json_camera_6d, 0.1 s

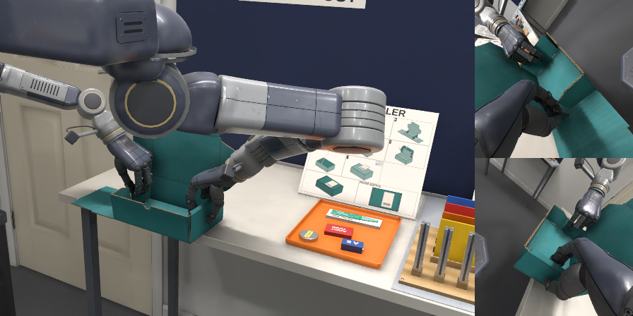R -78 130 1133, -16 91 40, -87 -32 39, 17, tips 16 29 124, 23 61 125, 7 61 124, -10 44 56, -22 42 51. L -253 82 1241, 4 88 48, -87 -21 45, 0, tips 15 -40 123, 23 -53 124, 6 -55 124, -10 -42 56, -22 -42 51. Base. Camera 1344, 5 -94 -33
{"right": {"position": [-0.078, 0.130, 1.133], "rotation": [-0.477, 0.282, -0.833, -0.865, -0.318, 0.388], "gripper": 0.017, "thumb": [0.016, 0.029, 0.124], "index": [0.023, 0.061, 0.125], "middle": [0.007, 0.061, 0.124], "ring": [-0.010, 0.044, 0.056], "little": [-0.022, 0.042, 0.051]}, "left": {"position": [-0.253, 0.082, 1.241], "rotation": [-0.496, 0.434, -0.752, -0.868, -0.210, 0.450], "gripper": 0.000, "thumb": [0.015, -0.040, 0.123], "index": [0.023, -0.053, 0.124], "middle": [0.006, -0.055, 0.124], "ring": [-0.010, -0.042, 0.056], "little": [-0.022, -0.042, 0.051]}, "base": [0.000, 0.000, 0.000]}

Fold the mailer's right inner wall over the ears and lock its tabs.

{"right": {"position": [-0.076, 0.140, 1.135], "rotation": [-0.481, 0.270, -0.834, -0.861, -0.324, 0.392], "gripper": 0.002, "thumb": [0.016, 0.038, 0.122], "index": [0.023, 0.059, 0.124], "middle": [0.006, 0.060, 0.123], "ring": [-0.010, 0.043, 0.056], "little": [-0.022, 0.042, 0.051]}, "left": {"position": [-0.251, 0.083, 1.241], "rotation": [-0.496, 0.432, -0.754, -0.868, -0.212, 0.450], "gripper": 0.000, "thumb": [0.015, -0.040, 0.123], "index": [0.023, -0.053, 0.124], "middle": [0.006, -0.055, 0.124], "ring": [-0.011, -0.042, 0.056], "little": [-0.022, -0.042, 0.051]}, "base": [0.000, 0.000, 0.000]}
